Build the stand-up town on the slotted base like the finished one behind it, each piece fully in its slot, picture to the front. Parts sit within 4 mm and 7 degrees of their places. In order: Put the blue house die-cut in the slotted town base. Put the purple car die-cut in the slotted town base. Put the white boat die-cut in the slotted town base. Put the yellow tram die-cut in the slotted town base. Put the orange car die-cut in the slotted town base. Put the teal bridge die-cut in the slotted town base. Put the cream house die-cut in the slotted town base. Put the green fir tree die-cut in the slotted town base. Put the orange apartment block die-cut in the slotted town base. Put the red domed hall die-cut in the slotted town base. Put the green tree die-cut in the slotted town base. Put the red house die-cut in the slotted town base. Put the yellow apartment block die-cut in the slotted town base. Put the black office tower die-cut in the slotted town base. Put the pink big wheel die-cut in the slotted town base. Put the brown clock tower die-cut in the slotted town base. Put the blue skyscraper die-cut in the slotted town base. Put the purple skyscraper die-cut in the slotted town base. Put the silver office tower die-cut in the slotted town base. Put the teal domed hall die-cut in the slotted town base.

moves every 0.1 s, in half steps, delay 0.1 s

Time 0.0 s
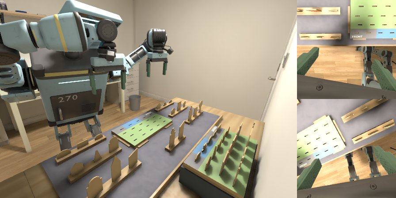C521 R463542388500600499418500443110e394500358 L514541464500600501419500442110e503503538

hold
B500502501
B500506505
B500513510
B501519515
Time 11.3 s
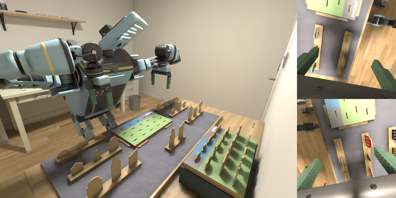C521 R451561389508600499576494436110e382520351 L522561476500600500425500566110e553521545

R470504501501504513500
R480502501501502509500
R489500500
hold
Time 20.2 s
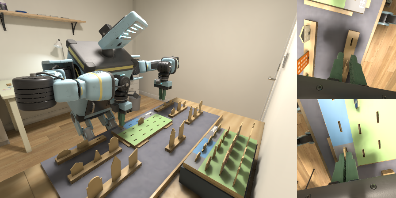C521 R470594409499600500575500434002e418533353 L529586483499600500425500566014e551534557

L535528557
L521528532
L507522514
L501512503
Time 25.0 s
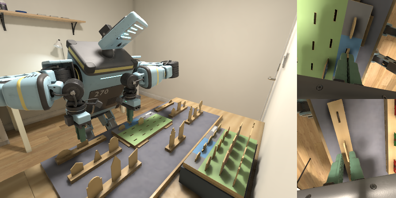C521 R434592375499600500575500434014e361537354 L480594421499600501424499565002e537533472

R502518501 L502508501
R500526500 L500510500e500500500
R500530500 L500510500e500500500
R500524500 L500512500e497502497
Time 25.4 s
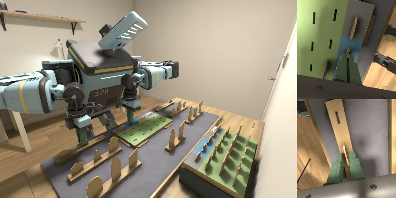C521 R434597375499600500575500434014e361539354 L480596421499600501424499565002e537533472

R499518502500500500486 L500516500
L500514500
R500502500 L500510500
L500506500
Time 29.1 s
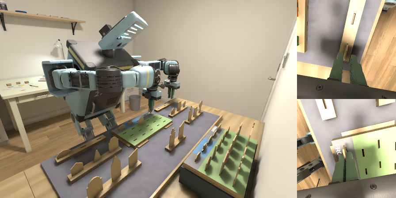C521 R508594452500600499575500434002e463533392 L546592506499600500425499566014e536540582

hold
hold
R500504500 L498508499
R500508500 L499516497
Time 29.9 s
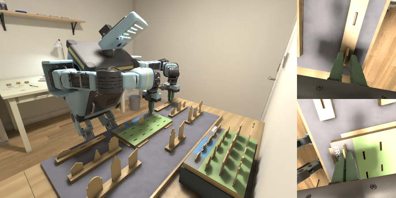C521 R508597453500600499575500434002e463533392 L546598506499600500424499565014e536541581

R501514498
R500514500 L500502500
R500508500
hold
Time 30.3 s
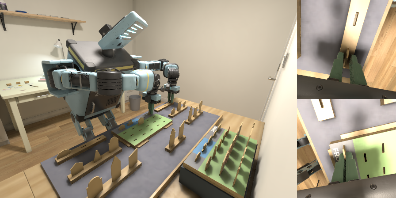C521 R508599452500600499575500434002e463534392 L546599505499600500424499565007e537541581

hold
hold
hold
hold
R500502500500500500512 L500492500
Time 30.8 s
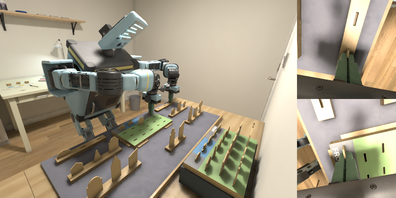C521 R508599452500600499575500434002e463535392 L546599505499600500424500565002e537541581

R500500500 L500482500
L500468500
R500496500 L497458497
R500484500 L490458487
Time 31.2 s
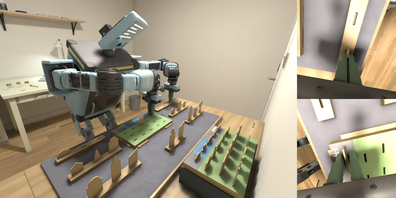C521 R508599452500600499575500434014e463535392 L546594505499600500424499565002e537540581

R499468497 L480464475
R494450493 L470470457
R485442483e495484491 L460476445e540482445
R466450462e472468458 L453482440e544478436
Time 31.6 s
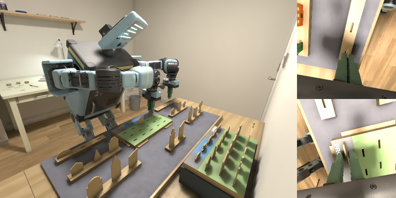C521 R507591452500600499575500434014e462531390 L541587498499600500424499566002e543538573

R445466439e448464436 L452486437e543480431
R431480424 L450490437e538482427
R428490423 L452492437e534480421
R429496421 L452494437
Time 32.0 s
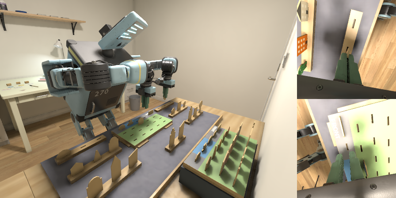C521 R495584438500600499575500434014e448525374 L530584485500600501424499566002e551533556

R427500420 L452496437
R427502420 L453498435
R427500420 L452498437
R427500420e399502446 L452500437e509486409
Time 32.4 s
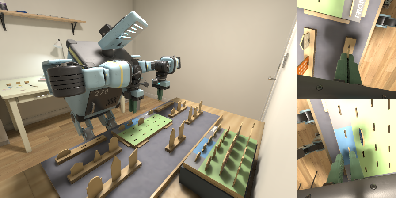C521 R479584421500600500575500434014e429527359 L520583471500600501424499565002e556531536

R426500422e392500454 L452500437e504484406
R426500422 L452500437e498488409
R429500421 L454504438e494492413
R427502420 L454510438e490498414
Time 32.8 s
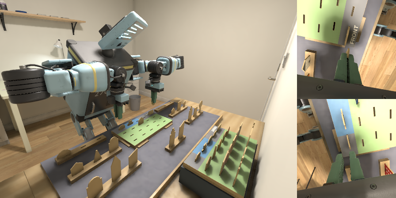C521 R462584404500600500575500434014e404528350 L510583458500600501424499565002e556528516

R429502421 L454516442e486500419
R429502421 L461524452
R426504422 L471530460
R426506422 L481534473
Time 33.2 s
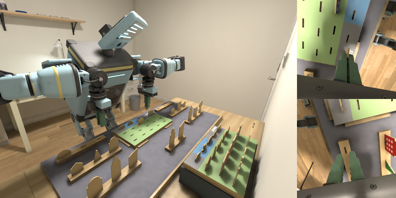C521 R446584387500600500575500434014e376533350 L501587446500600501424499565002e552529500

R429506421 L490532487
R430508424 L497524497
R433512427 L498514499
R441518437 L500506500
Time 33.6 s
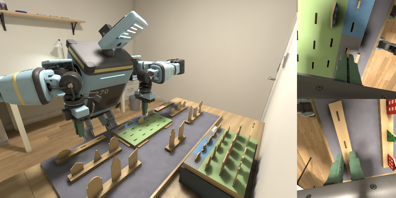C521 R430586370500600500575500434014e353538357 L499593443500600501424499565002e552533498

R455522451
R475524472
R492520488
R499512497
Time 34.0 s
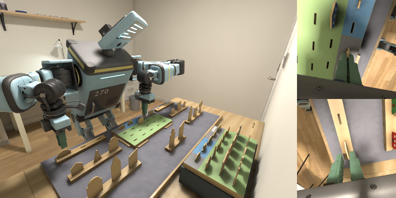C521 R422591362500600500575500434014e345540361 L498594443500600501424499565002e552533498

L500500500
R500500500
hold
R500502500
R500510500 L500504500
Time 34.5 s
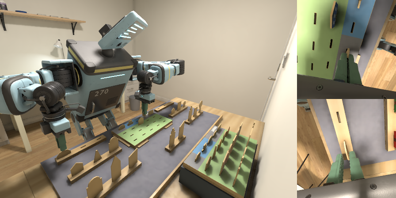C521 R422592361500600500575500434014e345540362 L499594443500600501424499565002e552533498

R500518500 L500508500
R500526500 L500510500
R500532500 L500512500
R502528501 L500512500
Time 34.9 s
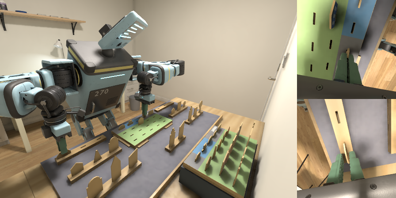C521 R422597361499600500575500434014e345541361 L499596443500600501424499565002e552534497

R500518500499500497486 L500514500
R500508500 L500514500
R499504502500500500500 L500510500
L500506500
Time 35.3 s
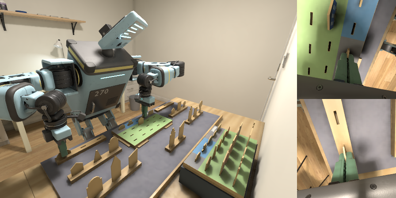C521 R422599361501600499575499434002e345541362 L499599443500600501424499565002e552536497

hold
hold
R500488500 L500502500500500500512
R499470502
R506454507
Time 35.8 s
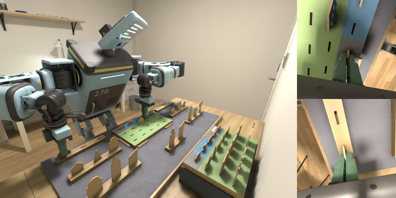C521 R422598361500600500575500434002e345540362 L499599443500600501424499565014e552536497

R515446517 L500498500
R536450539 L500490500
R558460558e571476464 L502480501e498496499
R570474572e593470458 L502464501e500474504
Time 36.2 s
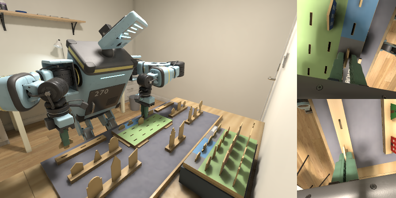C521 R427587367500600500575499434002e354537357 L498597443500600501424499565014e552535497

R573482575 L506452502e499460508
R572490577 L517446505
R572492577 L532450511
R574496578 L552460517
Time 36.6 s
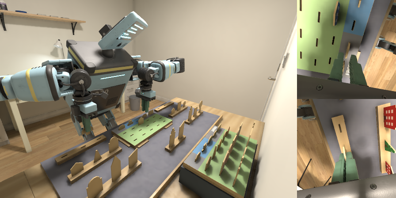C521 R443583384500600499575499434002e378532350 L501587444500600500424500566014e553528502

R574498578e622476498 L564472522
R572500577 L572484525
R572500577 L574490526
R574500578 L574496526
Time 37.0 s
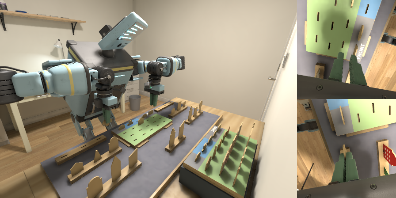C521 R460583400500600499575500434002e406528351 L515582449499600500424499566014e556528516

R573500575 L574500526e504502558
R572500577 L576504525
R572502577e603490551 L574506526
R571510574e593496553 L566512525
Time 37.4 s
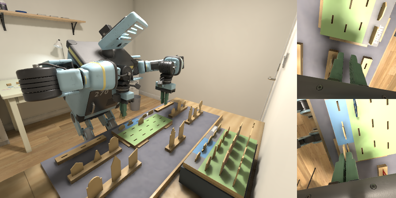C521 R476583417500600499575500434002e430526360 L531582454499600500424499566014e557530528

R565520568e579506550 L555514518
R547536549e560518539 L542518513
R529546529 L529520509
R513540512 L511520505
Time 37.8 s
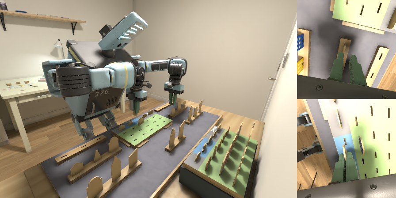C521 R488589430500600499575499434002e444529369 L543585458499600500424499566014e557533533

R503526503 L504514502
R500512500
hold
hold
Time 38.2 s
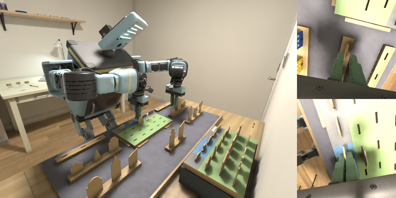C521 R489594431500600499575499434002e445531369 L544588459499600500424499566014e557534534

R500504500 L498510499
R500508500502500501500 L498520499
R500510500 L500530500
R498510499 L502532501
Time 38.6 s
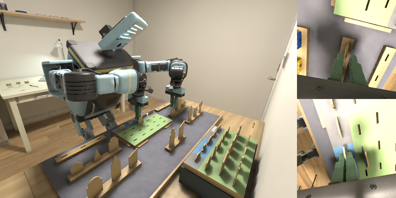C521 R489595431500600500575500434002e445532369 L543590458499600500424499566014e557535534

R500512500 L500528500
R500514500 L500518500500498500486
R500514500 L500510500
R500514500
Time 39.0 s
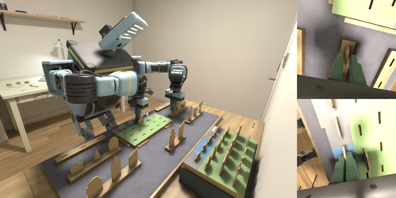C521 R489597431500600500575500434002e445534369 L543596458499600500424499565007e557537534

R500508500
hold
hold
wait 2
R500502500500500500512 L500490500
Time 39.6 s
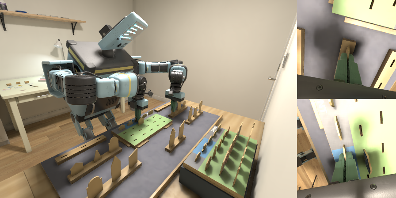C521 R489599431500600500575500434002e445535369 L543596458499600500424499565002e557537534

R500500500 L500476500
L497456497e499476502
R500496500 L490444492e498470488
R500486500 L475444477e501472472
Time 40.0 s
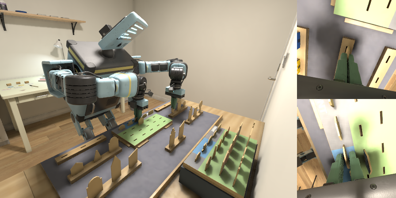C521 R489598431500600500575500434014e445534369 L543587458499600500424499565002e557533533

R501472498 L457454463e502476453
R498454495e497486501 L442464451e498476436
R495442487e484468491 L433474442e495480427
R483446463e464464477 L429484441e492484423
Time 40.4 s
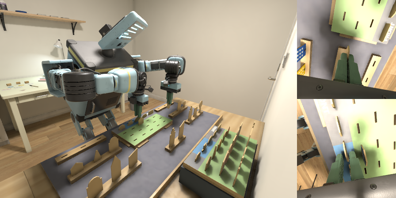C521 R489590430500600500575500434014e443530368 L531579448499600501424499565002e556528520

R474452437 L429486441e487482421
R464468418 L429492441e483488420
R463480411 L429496441e480490423
R462486409 L430498439e474492420
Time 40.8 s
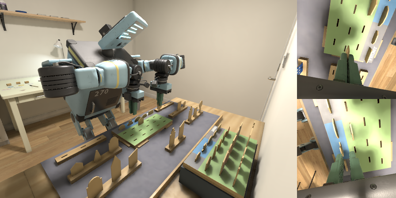C521 R482581413500600500575500434014e427526359 L516577435500600501424499565002e552525502

R457492409 L429502441e470496421
R460494408 L430500439e463494420
R460498408 L429502441e458492422
R460502408 L431506442e456494428
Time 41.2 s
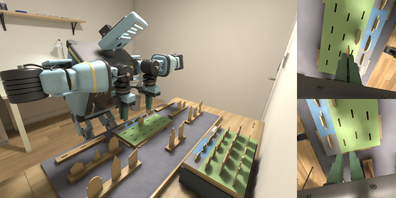C521 R472580393500600500575500434014e408528351 L500577422500600501424499565002e544523484

R460504408 L431510442
R460504408 L431512442
R461504406 L431516442
R461508411e434508499 L438526446
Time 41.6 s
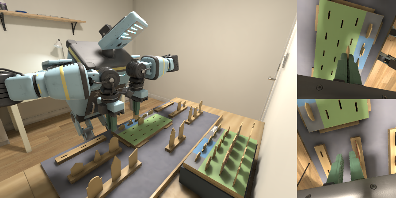C521 R463581373500600501575500434014e391531349 L485580409500600501424499565002e532525469

R463510416 L445534454
R470514430 L460538466
R478520448 L476538479
R488522471 L490530492
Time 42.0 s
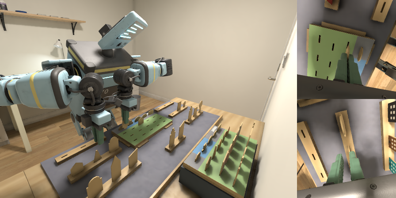C521 R456584358500600501575500434014e380534349 L476588402500600501424499565002e524530460

R496518490 L496520498
R499510497498500499500 L500510500
hold
hold
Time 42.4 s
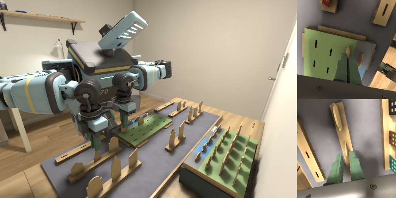C521 R456587356500600500575500434014e379535349 L475590401499600501424499565002e524531460

hold
R502510501 L501504503
R500522500 L499508502e500498500
R500532500 L500510500e498494499
R500536500 L500510500500502500500e500502500
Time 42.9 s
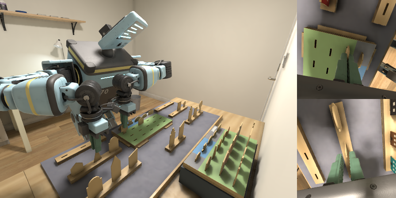C521 R456590356500600500575500434014e379537349 L475592401500600501424499565002e524531460

R500530500 L500512500
R500522500500500500486 L500514500
R500510500 L500512500
L500510500
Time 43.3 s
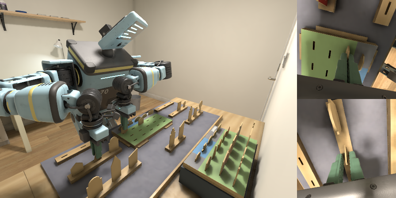C521 R456596356500600500575500434006e379538349 L475594401499600501424499565002e524532460

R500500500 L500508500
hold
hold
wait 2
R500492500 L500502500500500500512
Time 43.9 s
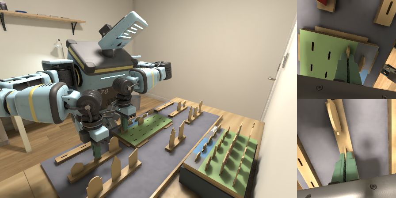C521 R456596356500600500575500434002e379538349 L475595401499600501424499565002e524533460

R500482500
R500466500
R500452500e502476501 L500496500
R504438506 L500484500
